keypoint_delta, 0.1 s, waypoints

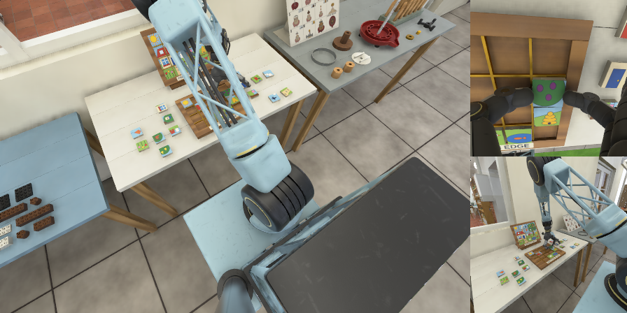R -39 774 778, 13 99 -1, 84 -11 53, 40, tips 0 -33 158, 30 116 164, 0 30 160, -30 112 166. Camera 804, 0 89 46, 100 0 0

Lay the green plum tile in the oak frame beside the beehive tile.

R503500496498500511491501505t500500501i500501500m500499500r500500500
